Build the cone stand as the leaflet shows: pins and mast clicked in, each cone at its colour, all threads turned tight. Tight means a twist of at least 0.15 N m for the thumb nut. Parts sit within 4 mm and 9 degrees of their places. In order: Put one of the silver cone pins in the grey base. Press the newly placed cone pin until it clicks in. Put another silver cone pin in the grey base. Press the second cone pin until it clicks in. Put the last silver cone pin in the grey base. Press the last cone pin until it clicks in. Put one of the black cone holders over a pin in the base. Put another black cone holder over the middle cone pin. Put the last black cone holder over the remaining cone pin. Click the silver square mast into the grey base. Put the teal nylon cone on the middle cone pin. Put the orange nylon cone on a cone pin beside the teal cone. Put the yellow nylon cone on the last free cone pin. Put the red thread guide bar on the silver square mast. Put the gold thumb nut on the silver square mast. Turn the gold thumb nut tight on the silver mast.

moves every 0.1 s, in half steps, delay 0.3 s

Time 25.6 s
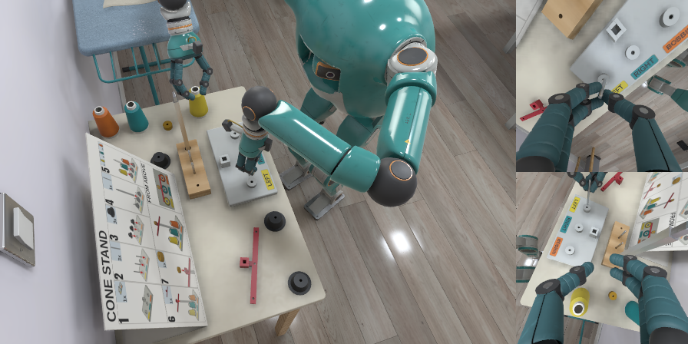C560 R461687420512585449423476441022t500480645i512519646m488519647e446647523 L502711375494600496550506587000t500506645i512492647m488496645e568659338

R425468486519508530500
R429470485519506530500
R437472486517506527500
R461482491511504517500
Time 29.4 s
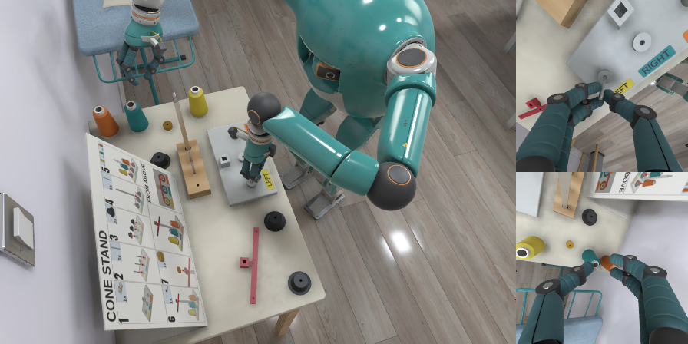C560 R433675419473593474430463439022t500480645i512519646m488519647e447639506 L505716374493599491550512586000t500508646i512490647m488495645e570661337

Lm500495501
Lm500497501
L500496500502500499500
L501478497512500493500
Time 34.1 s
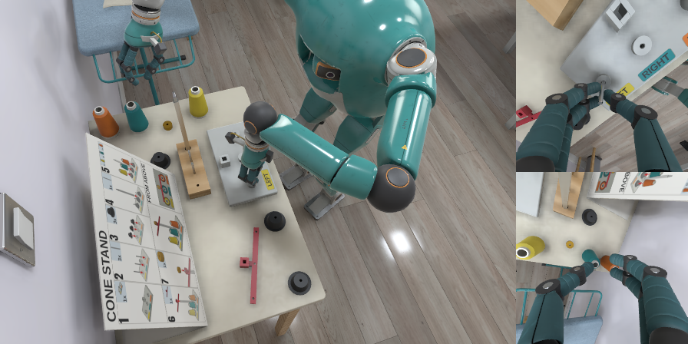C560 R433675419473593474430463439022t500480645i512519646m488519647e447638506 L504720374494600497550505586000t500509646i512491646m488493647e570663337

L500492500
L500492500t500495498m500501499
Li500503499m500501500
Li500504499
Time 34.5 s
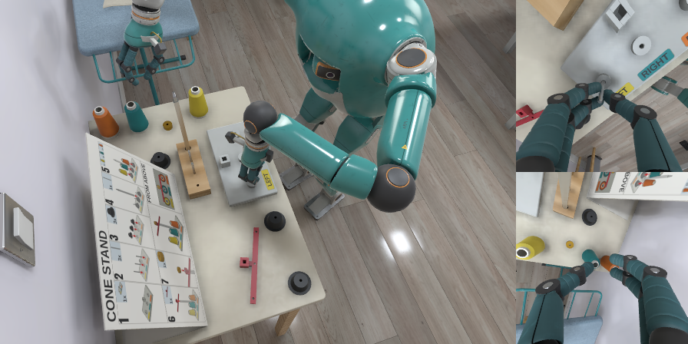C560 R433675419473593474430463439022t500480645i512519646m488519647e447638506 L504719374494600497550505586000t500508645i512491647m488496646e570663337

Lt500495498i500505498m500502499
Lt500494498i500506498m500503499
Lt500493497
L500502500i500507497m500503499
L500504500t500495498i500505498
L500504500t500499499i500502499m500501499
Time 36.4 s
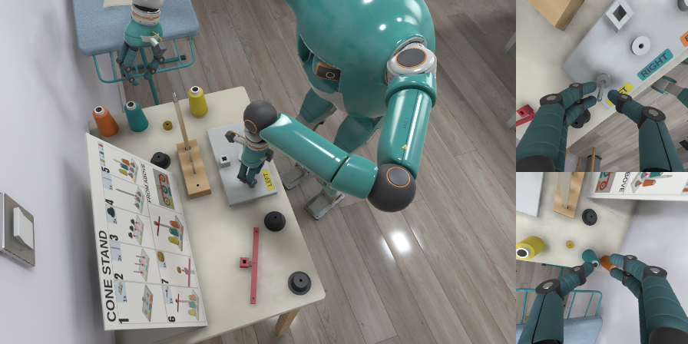C560 R433675419473593474430463439022t500480645i512519646m488519647e447638506 L504716374494600497550505586016t500517645i512484647m488485646e570661337

L412486515497492499500
L406500516497494499500
L405506517497494499500
L405508517496492500500
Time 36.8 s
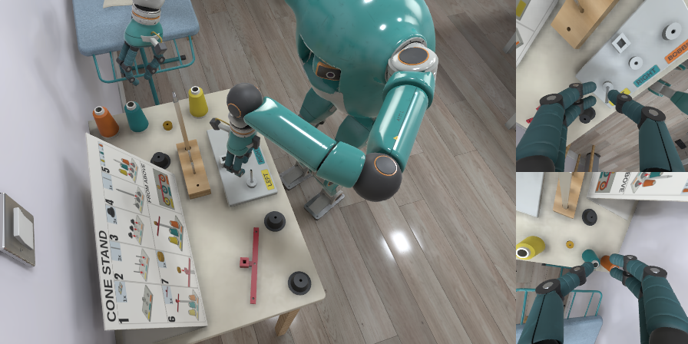C560 R433675419473593474430463439022t500480645i512519646m488519647e447638506 L493707376495600497547505588016t500517645i512484647m488484646e563658340

L406508516497492502500
L415506516498494501500
L449504509
hold
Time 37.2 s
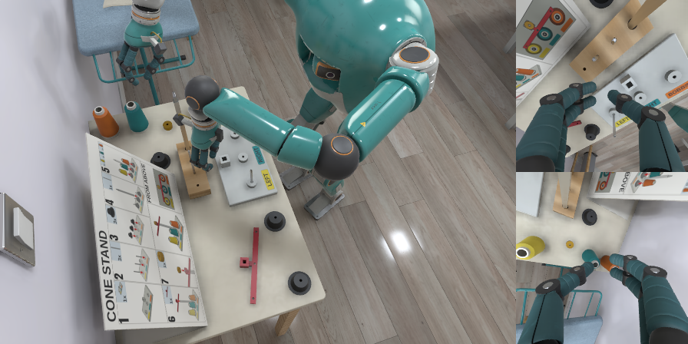C560 R433675419473593474430463439022t500480645i512519646m488519647e447638506 L473709380497600494543507590016t500517645i512484647m488484646e544658352

hold
hold
L502524496
L506548491499500503500
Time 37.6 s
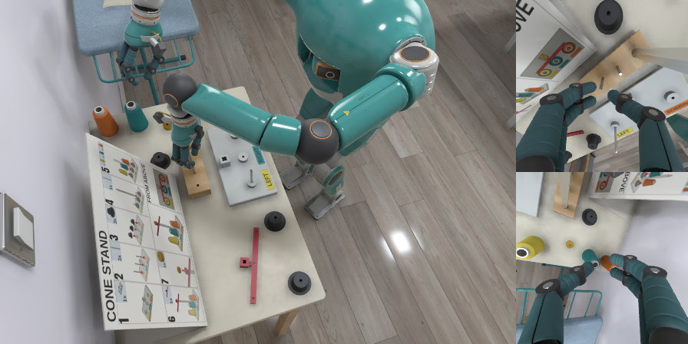C560 R433675419473593474430463439022t500480645i512519646m488519647e447638506 L464709381497600494541507591016t500517645i512484647m488484646e535659360

L505556492
L502548496
L500530500
hold
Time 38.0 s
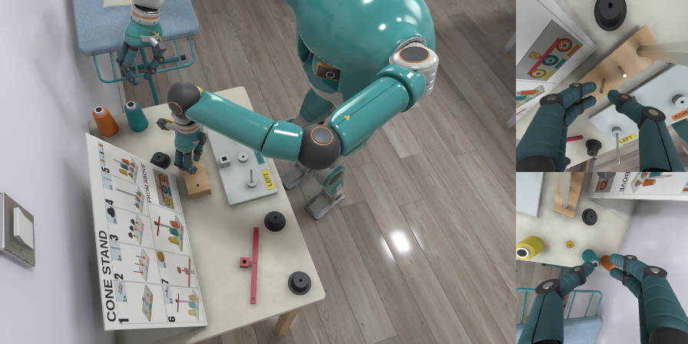C560 R433675419473593474430463439022t500480645i512519646m488519647e447638506 L464716380495600494541508591016t500517645i512484647m488484646e537661359

hold
Lt500497500i500504500m500504500
Lt500496500i500505500m500505500
Lt500496500i500505500
Lt500496500i500505500m500505500
Lt500496500i500505500m500505500
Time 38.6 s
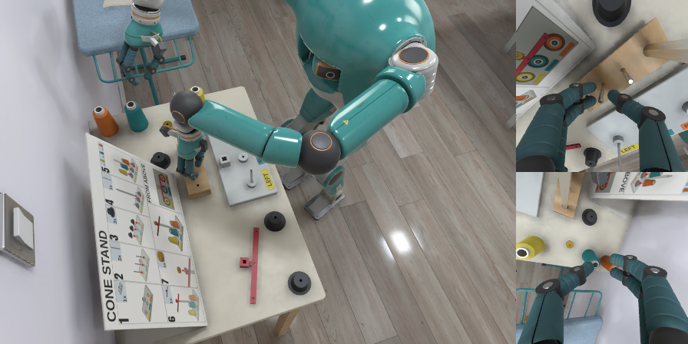C560 R433675419473593474430463439022t500480645i512519646m488519647e447638506 L464722380495600494541508591015t500517645i512484647m488485646e537665358

Lt500496500i500505500m500505500
Lt500496500i500505500m500505500
Lt500496500i500505500m500504500
Lt500499499i500502499m500501499
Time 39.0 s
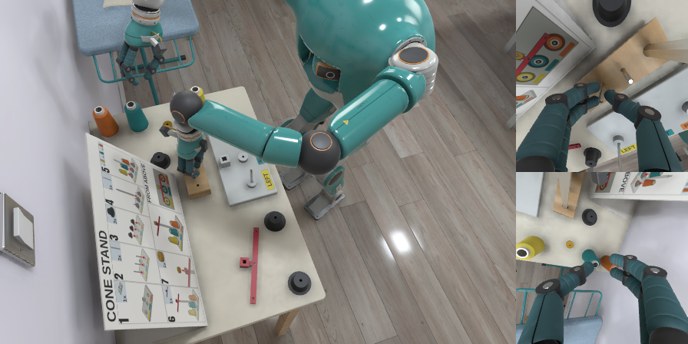C560 R433675419473593474430463439022t500480645i512519646m488519647e447638506 L464722380495600494541508591004t500512645i512490647m488490647e537665358

Lt500496497i500504497m500502498
Lt500495497i500505497m500503498
Lt500494498i500506498
Li500506498
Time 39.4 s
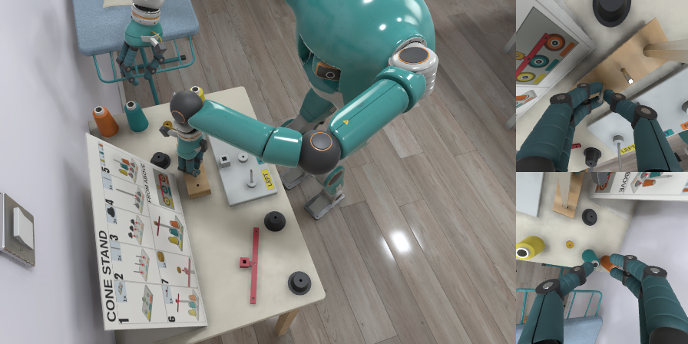C560 R433675419473593474430463439022t500480645i512519646m488519647e447638506 L464721380495600494541508591000t500509646i512493648m488495647e537665358

hold
hold
L503462501i500507497
L509422499
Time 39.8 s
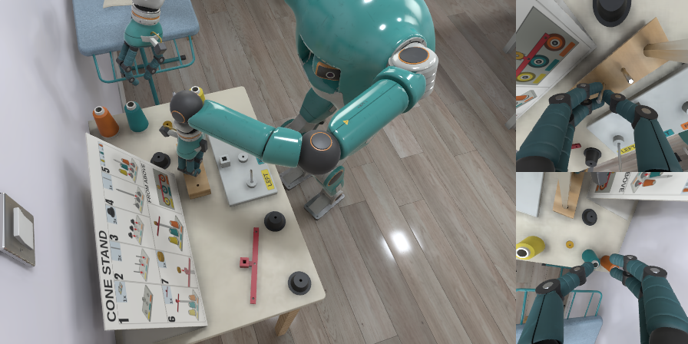C560 R433675419473593474430463439022t500480645i512519646m488519647e447638506 L464722380495600494541508591000t500508645i512493647m488497645e537665358

L526404493
L544408491500504500500
L558414499
L565426513501504497500
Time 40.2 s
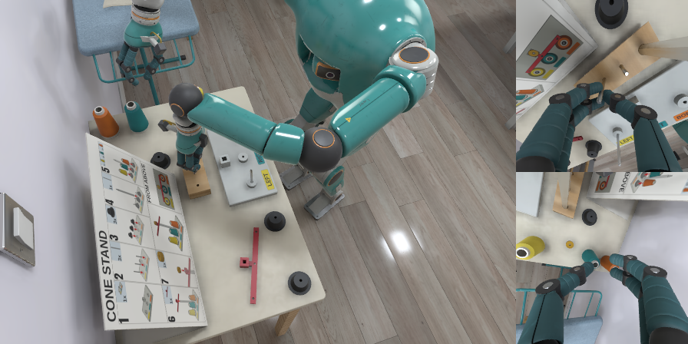C560 R433675419473593474430463439022t500480645i512519646m488519647e447638506 L465713380495600494541508591000t500508645i512493647m488497645e538660358

L568448540501506497500e530462481
L568474563e527458490
L566492579499504498500e517466497
L560506585500504500500
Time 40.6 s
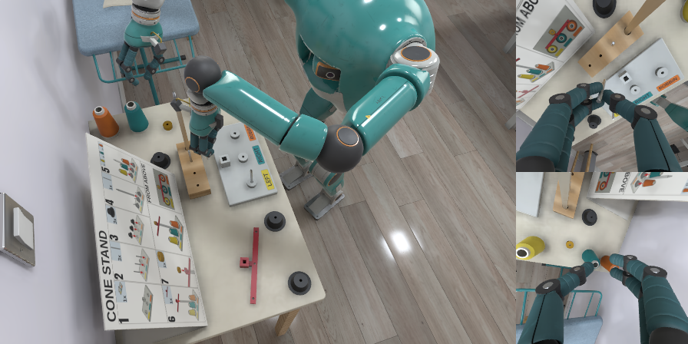C560 R433675419473593474430463439022t500480645i512519646m488519647e447638506 L477694380494600494543508590000t500508645i512493647m488497645e546651352

L542532585502504499500
L518550581502506499500
L494572570
L479582556500504500500
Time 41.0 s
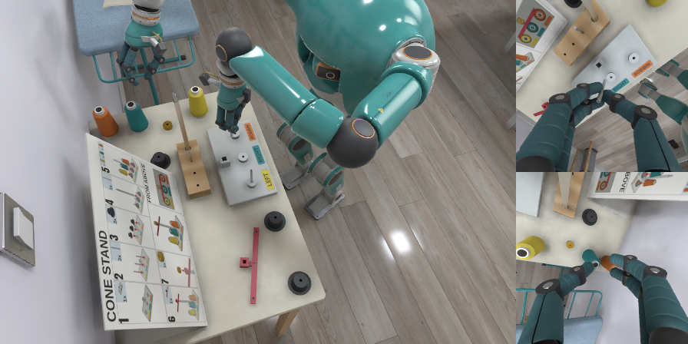C560 R433675419473593474430463439022t500480645i512519646m488519647e447639506 L492691396494600494546508588000t500508645i512493647m488497645e549645351

L480578536
L488560519
L495534508
hold
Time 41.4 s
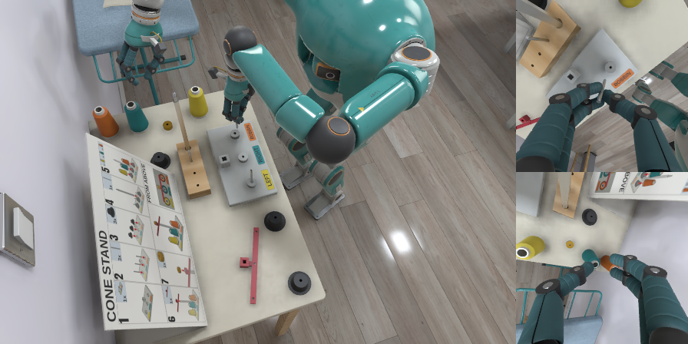C560 R433675419473593474430463439022t500480645i512519646m488519647e447639506 L492706412495600494550508586000t500508645i512493647m488497645e540652357

hold
hold
hold
L500500500
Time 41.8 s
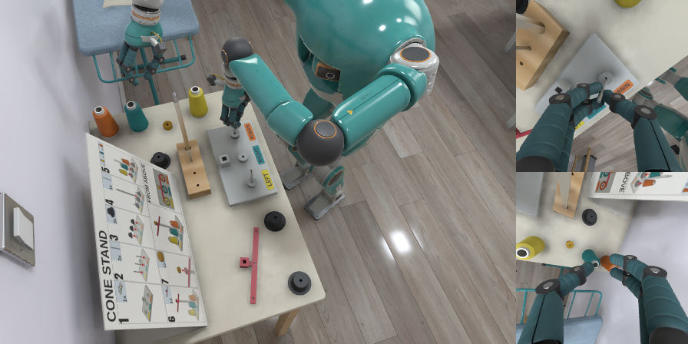C560 R433675419473593474430463439022t500480645i512519646m488519647e447639506 L490714415494600494550508586000t500508645i512493647m488497645e537656358

L502502503499502503500
L503506505497502507500
L502508503496500505500
L501510502
L500510500
L500512500
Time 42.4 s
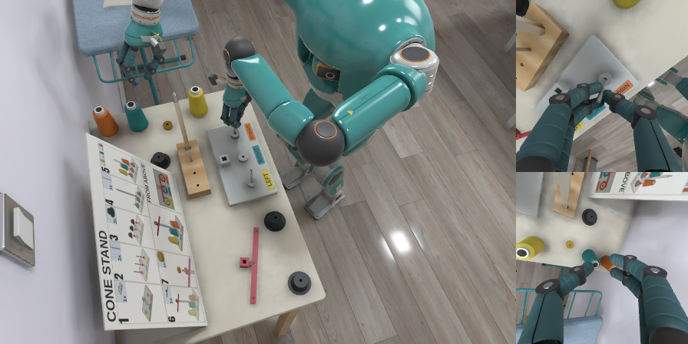C560 R433675419473593474430463439022t500480645i512519646m488519647e447639506 L490715415492599493550510586000t500508645i512493647m488497645e537657358

L500512500
L500512500
hold
L500498500
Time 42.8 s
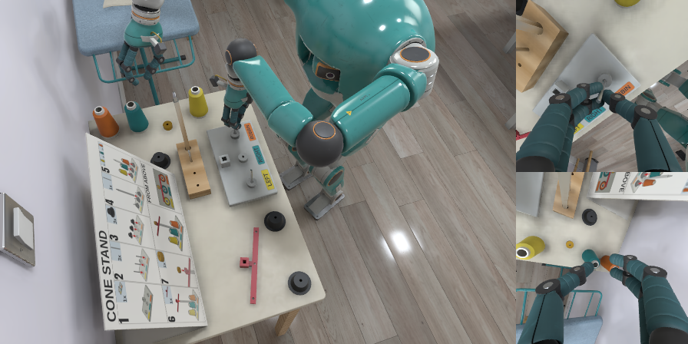C560 R433675419473593474430463439022t500480645i512519646m488519647e447639506 L490717415491599492550511586000t500508645i512493647m488497645e537658358

hold
hold
hold
hold
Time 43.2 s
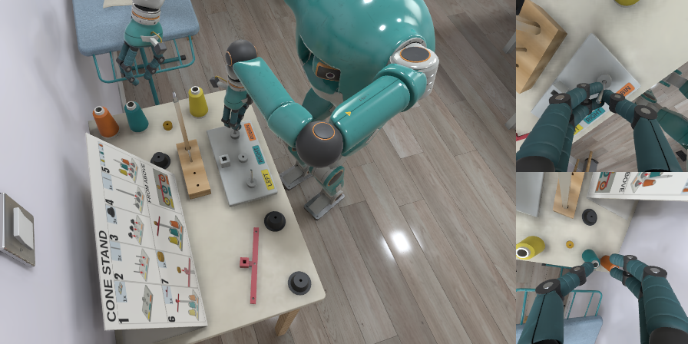C560 R433675419473593474430463439022t500480645i512519646m488519647e447639506 L490718416491599492550511586000t500507645i512493647m488497645e537658358

hold
L505500497
L508500495t500497499i500505498
Lt500499500i500502500
Lt500501500i500499500m500499500
Lt500502500i500498500m500497500
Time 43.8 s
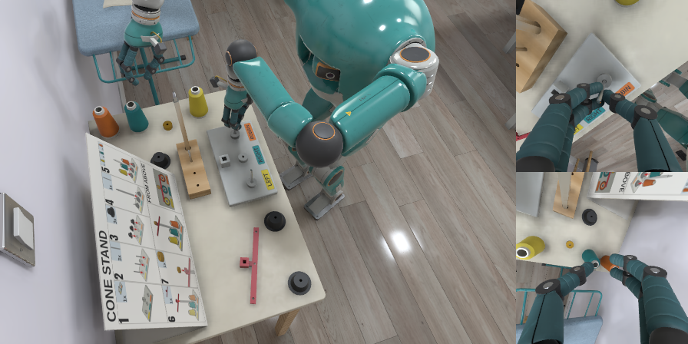C560 R433675419473593474430463439022t500480645i512519646m488519647e447639506 L491718415491599492550511586000t500508645i512493647m488497645e537658358

Lt500503499i500497499m500496500
Lt500504499i500496499m500495500
Lt500506500i500494500m500492501
hold
Lt500503501m500494501
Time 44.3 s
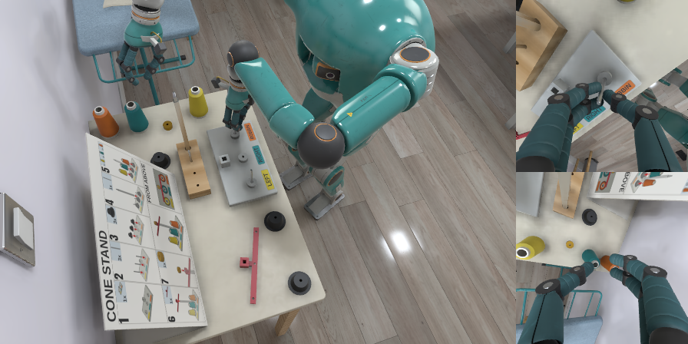C560 R433675419473593474430463439022t500480645i512519646m488519647e447639506 L491718415491599492550511586000t500510645i512491647m488495645e538658358

Li500499500
L500496500502500499500m500498501
L501476497512500493500
L501454494521500484500
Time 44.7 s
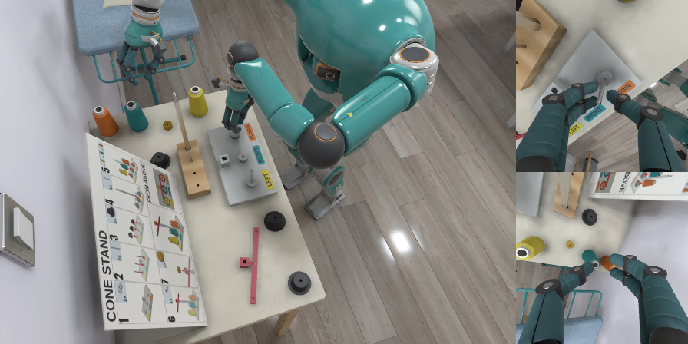C560 R433675419473593474430463439022t500480645i512519646m488519647e447639506 L491718415491599492550511586012t500515645i512486647m488488646e538658358

L497452492526500481500
L494464490528500480500
L493480488528500480500
L491492486526500481500
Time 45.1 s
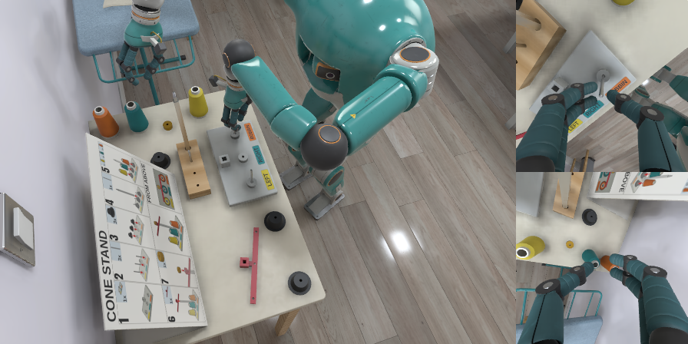C560 R433675419473593474430463439022t500480645i512519646m488519647e447639506 L492712414497600500550501586013t500516645i512486647m488486647e539657356

L495500492514500489500
L499500498505500497500
hold
hold
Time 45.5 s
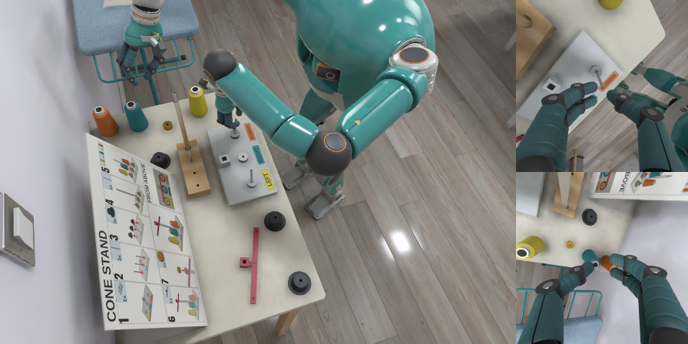C560 R433675419473593474430463439022t500480645i512519646m488519647e447639506 L491707412512597521549476584013t500516645i512486647m488486647e541660354

L492512495
L486522492
L490520495497500499500
L494512499
